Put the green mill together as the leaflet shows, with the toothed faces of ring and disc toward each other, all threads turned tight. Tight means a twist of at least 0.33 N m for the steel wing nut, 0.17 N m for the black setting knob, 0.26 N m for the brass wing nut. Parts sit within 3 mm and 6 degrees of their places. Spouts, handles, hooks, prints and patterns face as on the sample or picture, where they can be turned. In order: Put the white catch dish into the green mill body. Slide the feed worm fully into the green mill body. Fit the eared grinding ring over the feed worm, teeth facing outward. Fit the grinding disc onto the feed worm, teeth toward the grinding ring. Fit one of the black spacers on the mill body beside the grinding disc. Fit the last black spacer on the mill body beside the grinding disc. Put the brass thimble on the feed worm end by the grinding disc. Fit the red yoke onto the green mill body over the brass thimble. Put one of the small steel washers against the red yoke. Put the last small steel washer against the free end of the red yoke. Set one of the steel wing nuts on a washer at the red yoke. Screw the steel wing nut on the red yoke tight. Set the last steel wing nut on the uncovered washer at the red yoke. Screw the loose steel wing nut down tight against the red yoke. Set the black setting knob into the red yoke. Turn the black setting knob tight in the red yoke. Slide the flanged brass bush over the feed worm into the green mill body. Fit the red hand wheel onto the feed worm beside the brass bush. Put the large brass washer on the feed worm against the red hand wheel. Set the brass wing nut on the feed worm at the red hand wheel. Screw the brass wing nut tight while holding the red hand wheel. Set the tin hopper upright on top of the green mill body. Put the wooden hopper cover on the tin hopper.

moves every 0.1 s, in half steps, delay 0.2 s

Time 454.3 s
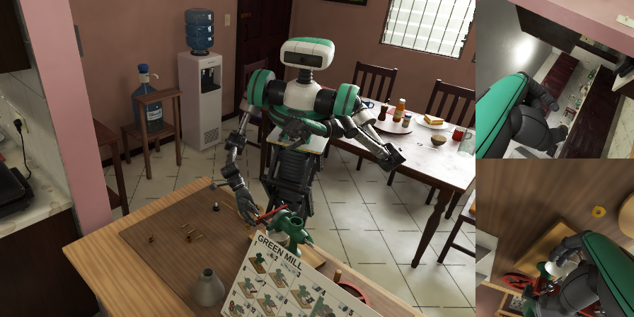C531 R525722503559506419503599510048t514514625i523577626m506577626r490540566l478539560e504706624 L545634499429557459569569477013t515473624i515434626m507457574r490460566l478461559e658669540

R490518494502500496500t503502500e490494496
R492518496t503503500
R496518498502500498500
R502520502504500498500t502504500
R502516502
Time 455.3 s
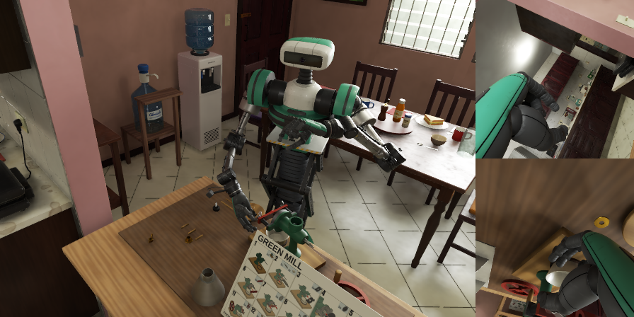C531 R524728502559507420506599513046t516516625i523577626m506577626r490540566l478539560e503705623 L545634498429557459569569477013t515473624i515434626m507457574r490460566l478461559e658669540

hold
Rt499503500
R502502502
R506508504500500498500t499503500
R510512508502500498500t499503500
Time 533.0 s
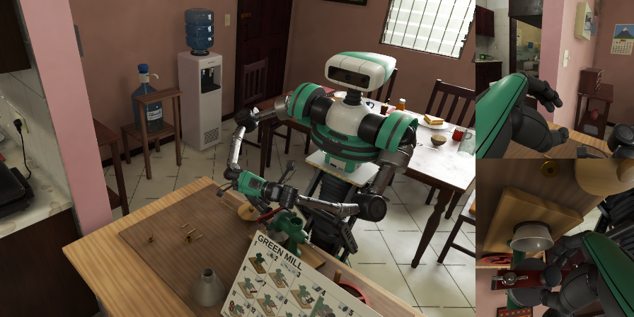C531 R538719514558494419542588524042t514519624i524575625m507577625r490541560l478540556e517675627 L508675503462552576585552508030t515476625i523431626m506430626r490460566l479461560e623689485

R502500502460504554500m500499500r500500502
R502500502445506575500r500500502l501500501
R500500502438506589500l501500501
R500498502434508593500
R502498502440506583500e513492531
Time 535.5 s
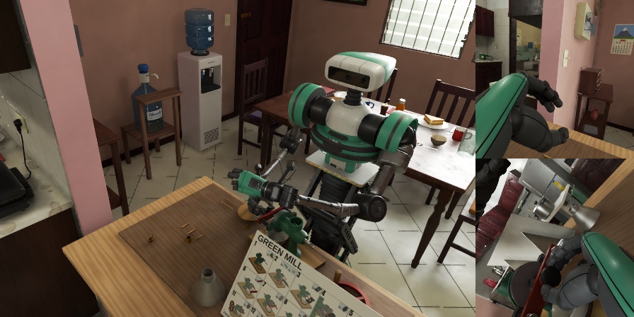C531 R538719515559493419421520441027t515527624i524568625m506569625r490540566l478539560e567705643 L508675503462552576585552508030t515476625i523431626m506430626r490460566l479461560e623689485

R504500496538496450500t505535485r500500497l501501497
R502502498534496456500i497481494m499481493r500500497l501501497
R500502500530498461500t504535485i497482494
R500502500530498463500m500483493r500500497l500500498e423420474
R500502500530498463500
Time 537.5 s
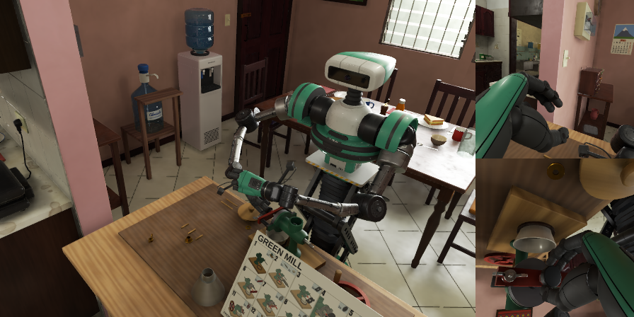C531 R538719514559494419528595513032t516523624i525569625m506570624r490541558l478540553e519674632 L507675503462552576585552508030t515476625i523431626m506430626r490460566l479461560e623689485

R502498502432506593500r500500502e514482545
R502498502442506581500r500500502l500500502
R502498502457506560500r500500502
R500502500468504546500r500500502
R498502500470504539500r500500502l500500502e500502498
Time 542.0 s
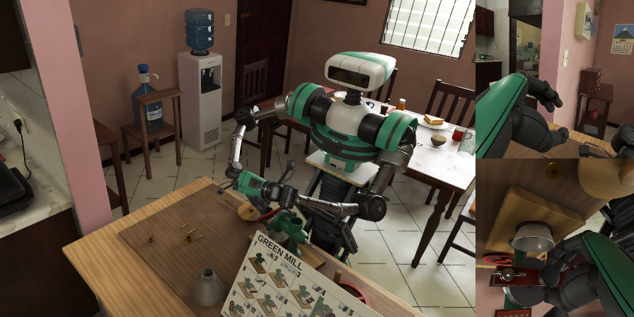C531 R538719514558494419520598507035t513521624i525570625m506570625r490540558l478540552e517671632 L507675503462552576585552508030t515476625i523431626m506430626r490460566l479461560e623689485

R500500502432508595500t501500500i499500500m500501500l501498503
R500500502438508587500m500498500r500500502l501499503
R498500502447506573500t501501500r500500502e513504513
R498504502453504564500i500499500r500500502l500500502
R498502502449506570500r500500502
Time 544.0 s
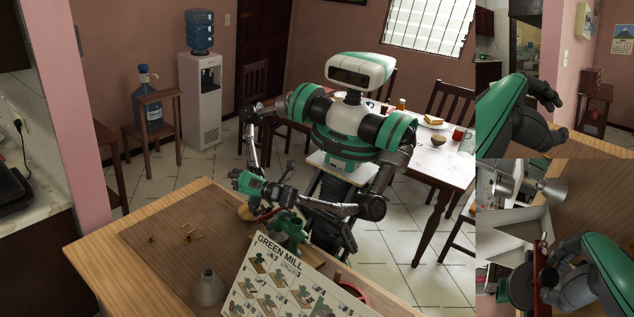C531 R537719514558494419443568454028t514522624i524567626m506564626r490541566l479539559e522672642 L507675503462552576585552508030t515476625i523431626m506430626r490460566l479461560e623689485

R500496498566492409500t505538485i498482494m499481491l501500497
R500498498568492407500t505538484i497481493m499480490r500500497
R500498496564492411500r500500497l501501498
R500498496558494417500i497480493l500500498
R500498496545496436500t502521494i499489497m501489496r500500499l500500499
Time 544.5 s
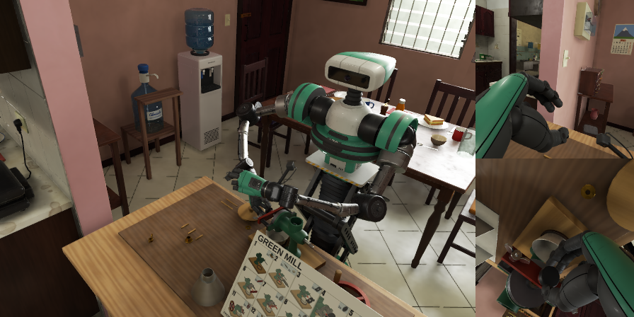C531 R538719514558494419518598506024t515526624i523565625m504564625r490540561l479540556e518673633 L507675503462552576585552508030t515476625i523431626m506430626r490460566l479461560e623689485

R500498496522496467500t500502500i501499500m501499500r500500501l500499501
R500498496504498492500t500499500i501500500m500501500r500500502
R500498496496500504500t500498500i500501500l500500501
R500500496489502517500t500498499i499501499m500501499
R500500496474504535500t500497500i499501500m500501500
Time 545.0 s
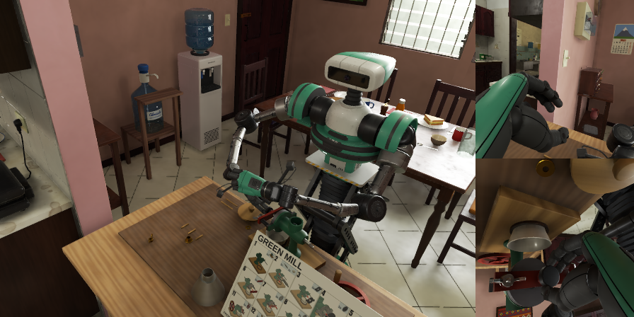C531 R538719514559494419544586525028t515525624i524568626m505567626r491540562l479539556e517676627 L507675503462552576585552508030t515476625i523431626m506430626r490460566l479461560e623689485

R500502498459504556500t500494500i500506500m501508500r500500501l500500501
R500502500446506577500t500496501i500507500m501508500r500500502l500500502
R500502502436506589500t500498500i500505500m502507499
R500500502432508593500i500501500m501501499r500500502l500500502
R500500502432508593500i500498500r499500502e516494533
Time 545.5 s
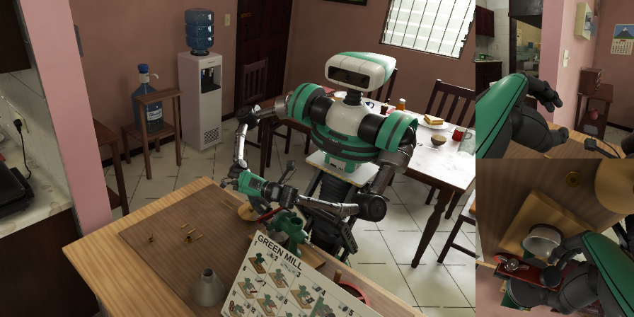C531 R538719514559494419493599487041t515519624i523575625m506575625r491540564l479539558e520672638 L507675503462552576585552508030t515476625i523431626m506430626r490460566l479461560e623689485

R500502502434508593500
R498502502432508595500l500500501
R500504502432506595500
R500504504434506591500
R500504502440506583500
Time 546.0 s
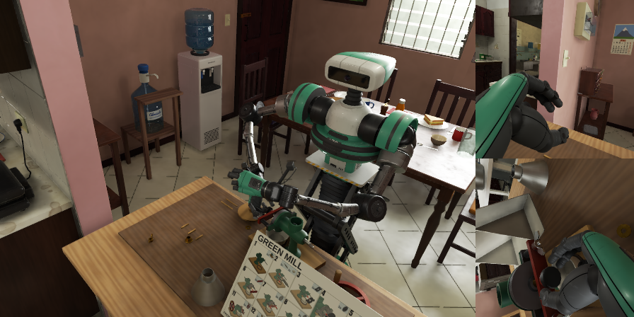C531 R538719514559494419431548446039t515520624i523574625m506574625r490540566l478539559e524675642 L508675503462552576585552508030t515476625i523431626m506430626r490460566l479461560e623689485

R502504502455506562500t500504500i500495500m500496500
hold
Ri500495500m500496501
R500500500502500496500t500503501i500495500m500496501
R500500500509498486500t500503500i500495500m500495500
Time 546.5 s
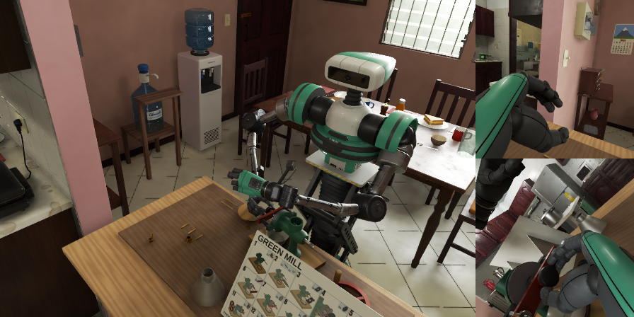C531 R538719515558494419419486443032t515523624i523569625m506571625r490540566l478539560e527684638 L507675503462552576585552508030t515476625i523431626m506430626r490460566l479461560e623689485

R500500500522498467500t500504500i500499500m500494500
R500498498539496444500t501500500m500494500
R502498500554494423500t501501500i500498500m500499500
R502498500564494413500t502515496i499491498m500494497r500500499l501500499
R502498498564494413500t504530490i498485495m499488494r500500497l501500497
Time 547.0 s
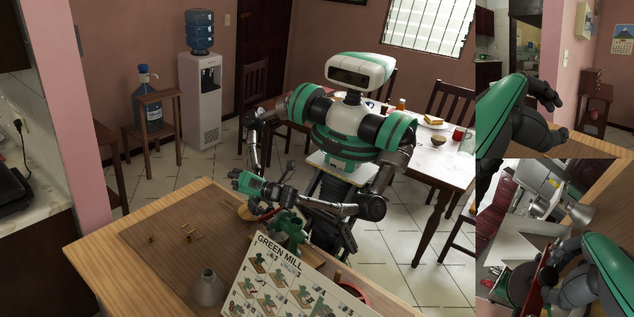C531 R538719515558493419422521442028t514523625i524567626m506565626r490540566l478539560e525677641 L507675503462552576585552508030t515476625i523431626m506430626r490460566l479461560e623689485

R502498498562492413500t505540483i497480492m499482491
R500498498564492411500r500500497l501500497e485490485
R500496498558492419500t506539483r500500497l501501498
R500496498536496452500l501501498
Ri498480493r500500497l500500498
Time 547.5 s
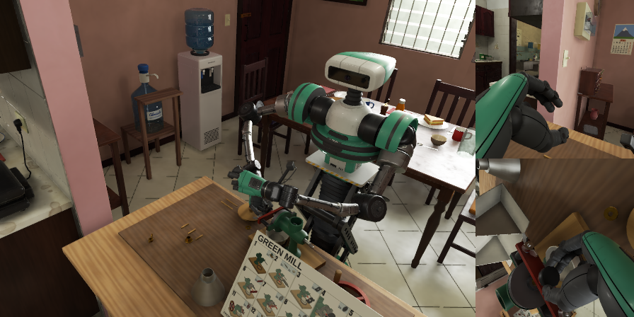C531 R538719514558494419480595478023t513526624i523565625m506564625r490540562l479540556e521672640 L507675503462552576585552508030t515476625i523431626m506430626r490460566l479461560e623689485

hold
Rt508538484i497480493m499482492r500501497l500500498
R500498498508498490500
R500498498530496457500
R500500496551494426500r500501498l500501499
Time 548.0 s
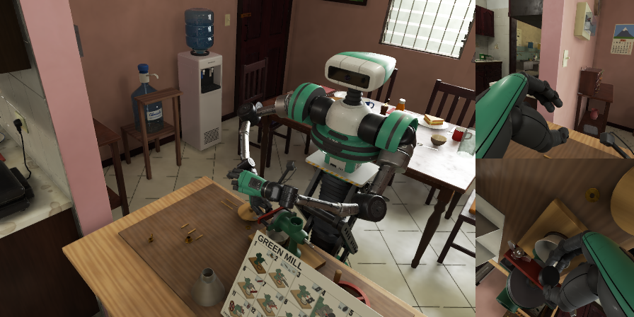C531 R538719514558494419489598486023t513527624i524565625m506565625r490541558l479540553e520672638 L508675503462552576585552508030t515476625i523431626m506430626r490460566l479461560e623689485

R500498496558494417500
R500498496551494430500t505526491i498486496m500488495r500501499
R500498496528496461500t501506499i499497499m500497499r500500501l500499500
Rt500499500i500501500m500501500r500499501l500499501
R500498496498500500500t501498500i500501500m500501500
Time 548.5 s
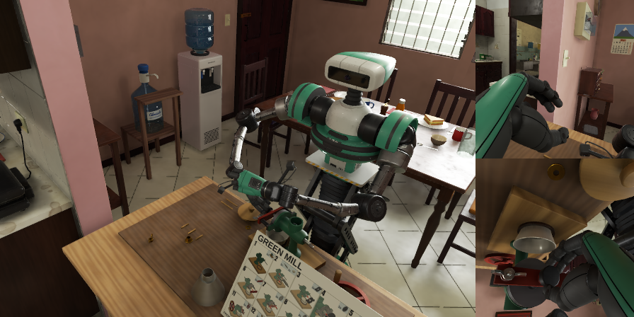C531 R538719514559495419542587525024t513527624i524565625m505565625r490542557l478541552e518677627 L507675503462552576585552508030t515476625i523431626m506430626r490460566l479461560e623689485

R500500498490502510500t501498500i500501500m500501500
R500500498477504531500t501498500i500501500m500501500
R500500498462504552500t501494500i500506500m500506500r500500502l501500502
R502502500447504573500i499508500m501508500r500500504l501499504
R502502502438506587500t501496500i499505499m501507499
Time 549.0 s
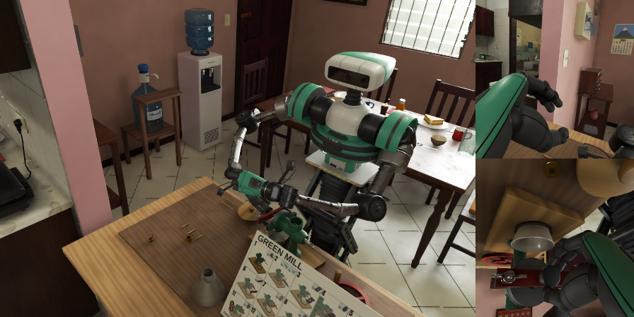C531 R538719514558494419526596512032t513523624i524570626m505570625r490541558l478540553e519676631 L507675503462552576585552508030t515476625i523431626m506430626r490460566l479461560e623689485

R500500502432508593500t501499500i499501500m501501500l500500503e514478551
R500500502432508593500i500499500r500500502l500500503
R500502502434508593500r500500502l500500502
R500502504432508593500r500500502l500500502e516518509
R500502504432506593500r500500502
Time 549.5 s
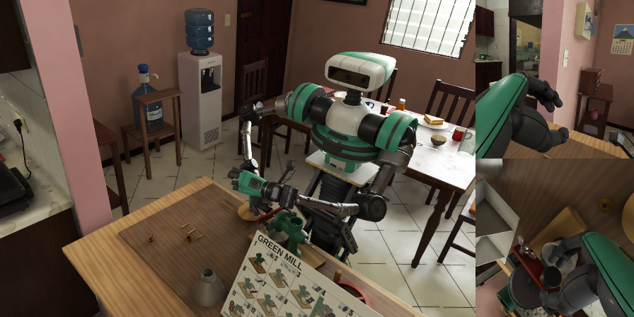C531 R538719514558494419450576458040t515519624i524574625m507574625r490541563l478539558e523673642 L508675503462552576585552508030t515476625i523431626m506430626r490460566l479461560e623689485

R498502504434506593500r500500502l501500501
R500504502440506585500
R502504502449506568500t500503500i500496500m500496500
Rt500504500i500495500m500495500
Rt500504500i500495500m500495500
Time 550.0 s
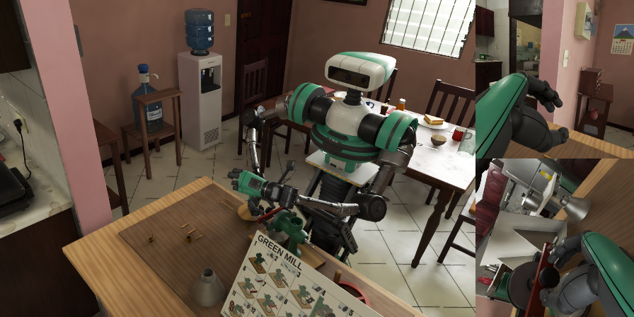C531 R538719515559494419419498441040t515519624i524574625m507574625r490541565l479539560e527683639 L507675503462552576585552508030t515476625i523431626m506430626r490460566l479461560e623689485

Rt500504500i500495500m500495500
R500500500508500490500t500504500i500495500m500495500
R500500500521498471500i500495500m500495500
R500500500538496448500i500498499m500498499
R502500498553496427500t502517495i499492497m499492496r500500499l500500498
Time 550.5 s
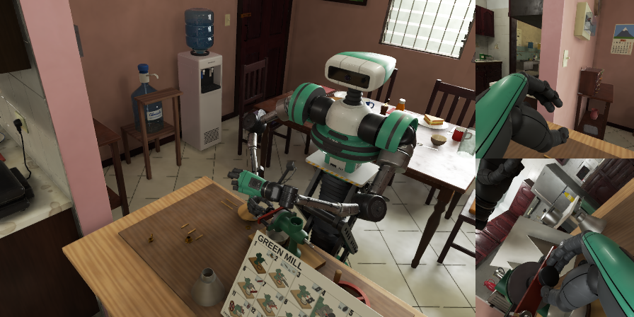C531 R538719515558494419419492442028t514524624i524567626m507567626r490541565l479539560e527683639 L507675503462552576585552508030t515476625i523431626m506430626r490460566l479461560e623689485

R502498500562494413500t504532489i498486495m499486494r500500497
R500498500566494407500t505539484i497483494m499484493l501500497
R500498498568492407500t506537485i497482494r500500497e480470495
R502498498568492407500t509538484i497482494m499482492r500500497l501501497
R502500500568492407500
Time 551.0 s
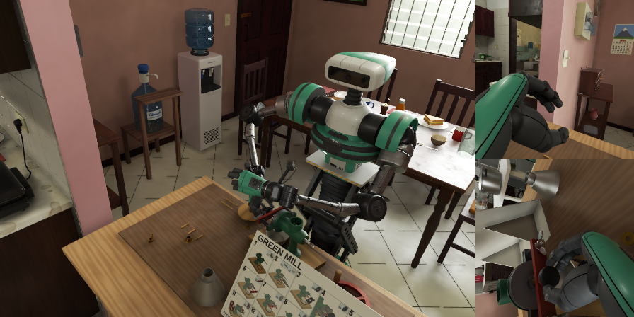C531 R538719514558493418445570455023t510526624i524564625m506565625r490541563l479539557e522672642 L508675503462552576585552508030t515476625i523431626m506430626r490460566l479461560e623689485

R502500500568492407500t513537484m499481492r500500497l500500498
R504498500566490407500t520537484i496486495m499480491l500500498
R506496502560490413500t525537484r500501497l500500498
R506494504549492428500t519524493i498493497m498486494r500500499
R512496503528494457500t508502501i500500499m498494498r500500501l500500501
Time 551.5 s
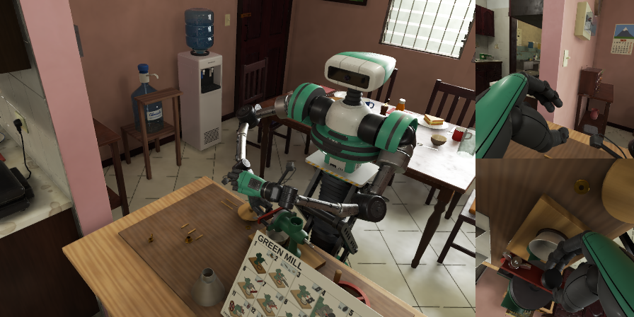C531 R537720513557495418521597508016t496532620i525558624m508567625r491540559l479540553e518675631 L507675503462552576585552508030t515476625i523431626m506430626r490460566l479461560e623689485

Rt501490503i501502500m498496499
R516494503500498500500t501489503i500504500m499497498
R512494501492500510500t501489503i500503501m499499499
R510494498479502529500t499489502i499503500m500500499
R510498498464502552500t504487502i499507500m500505499r500500502l500500501
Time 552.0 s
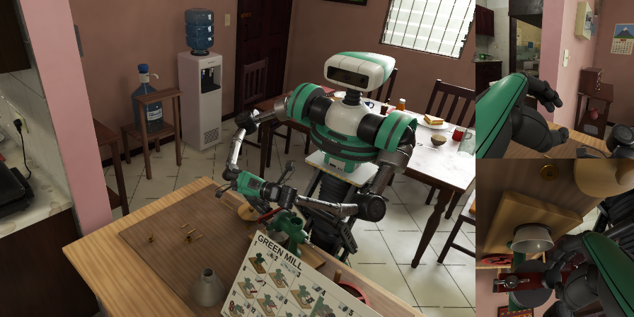C531 R537720514558494419542588523019t499532620i526562624m507570626r491541559l479540554e518677628 L507675504462552576585552508030t515476625i523431626m506430626r490460566l479461560e623689485

R508498500447504575500t510490503i499511501m500508500r500500504l500499503e506474552
R504500500436506589500t512494502i498512501m499506500r500500504l500499504e511474556
R500500502432506595500t510499501i498506501m500501500r499500504l500499504
R498500502430506595500t506500500i499501500m500498500l500500502
R498500502432508595500t504500500i500498500r500500502
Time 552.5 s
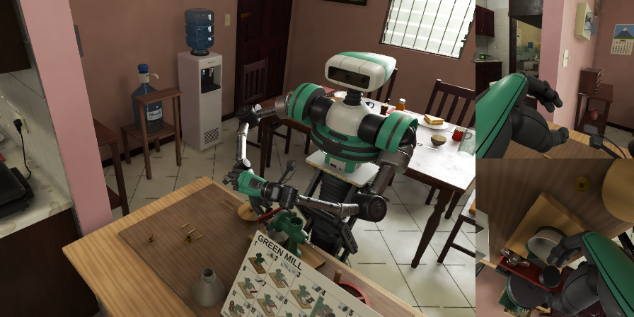C531 R538719514559494419481596479042t511519624i524576625m506576625r490540564l478539558e521672639 L508675503462552576585552508030t515476625i523431626m506430626r490460566l479461560e623689485

R498500502432508593500r500500501l501500501e516516509
R500498502432506593500
R500498502432506593500
R502504504438508587500
R502502504447506575500t500502500i500497500m500497500
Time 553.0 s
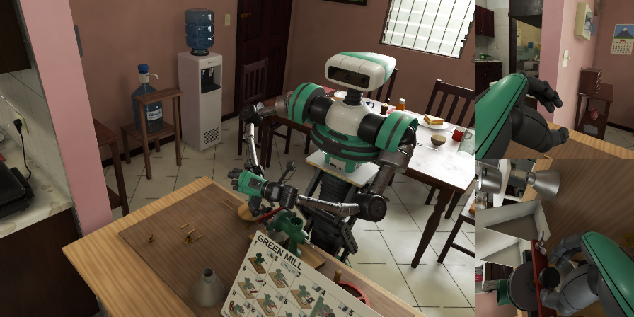C531 R538719514559494419426536443040t515519624i524574625m506574625r490540566l479539560e525678641 L508675503462552576585552508030t515476625i523431626m506430626r490460566l479461560e623689485

R502502502468504544500t500504500i500496500m500495500
Ri500496500
Rt500503500i500496500m500495500
R500498500502500498500t500503500i500496500m500495500
Ri500496500m500495500
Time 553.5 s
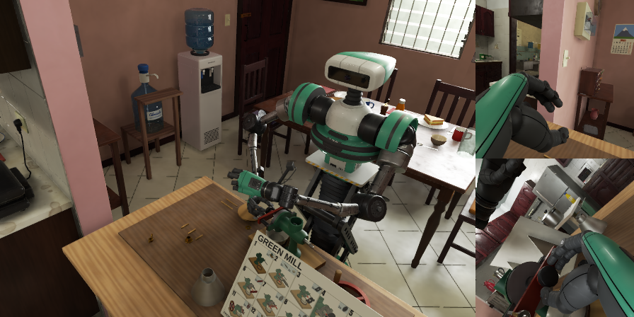C531 R538719515558494419419485443031t515523624i524569625m506569625r490540566l479539560e528685638 L507675503462552576585552508030t515476625i523431626m506430626r490460566l479461560e623689485

R500498500502500498500t500503500i500501500m500495500
R502500500502500498500t501506499i499497499m500497499
R502500500t502521494i498490497m499491496r500500498l500501498
R502498500500500498500t503527491i498486496m499488494r500500497l501500497
R500498500t503525492l501500497
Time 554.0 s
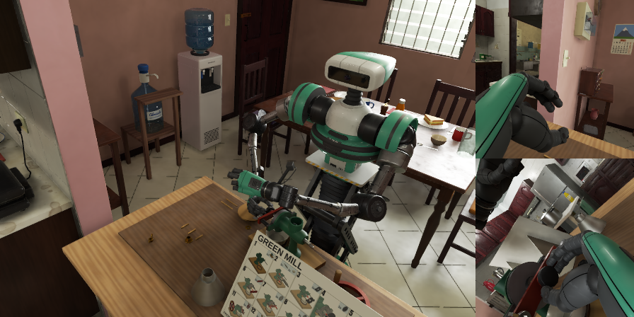C531 R538719515558494419419487443026t515525624i524567625m506565625r490540565l479539559e528684638 L507675503462552576585552508030t515476625i523431626m506430626r490460566l479461560e623689485

Rt504526492i498486496m500487495r500500497l501500497
Rt504526491r500500497
Rt504527491i498486496l500500498
Rt504528490m499486494r500500497l500500498
Rt504529490i498485496l500500498
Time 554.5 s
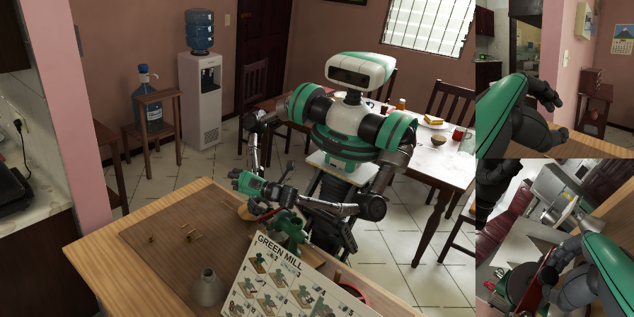C531 R538719515558494419419488443024t514526624i523566625m506564625r490540561l479539555e528684638 L507675503462552576585552508030t515476625i523431626m506430626r490460566l479461560e623689485

R500498500r500501497l500501498
R500498500i498485495l500501498
Rt505530489
Ri498484495m500486494r500501499l500501499
Rt505532488
R500498500509498488500t505533487i498484494m500485493r499501499l500501499
R500498500523498471500i498483494r499501499
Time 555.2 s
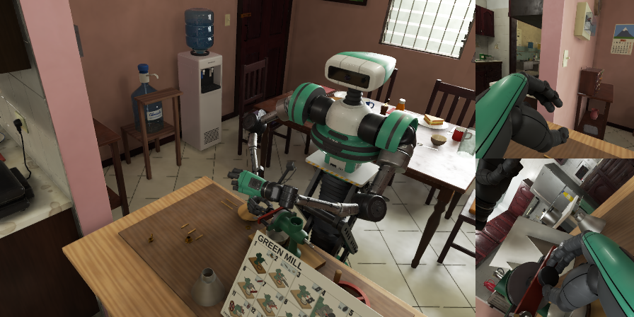C531 R538719515558494419419488443024t514526624i523566625m506564625r490541557l478541551e528684638 L507675503462552576585552508030t515476625i523431626m506430626r490460566l479461560e623689485

R500498500536496450500t506534486m500484492
R502498500547496434500m499483492r500501499
R502500500553494427500t512536485i497484494m499481491
R504502500551494430500t517536485
R504502502538496450500t521534486m499480491
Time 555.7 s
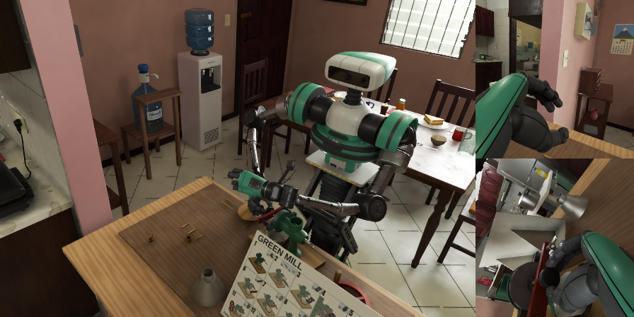C531 R538719514558493419428542445021t502529622i524562624m507566625r490543556l478541551e525677643 L508675503462552576585552508030t515476625i523431626m506430626r490460566l479461560e623689485

R506502504519496475500t525534485m497479490
R506502504508498492500t529534486
Rt531534485m497478489
hold
Rt528534486m499479490
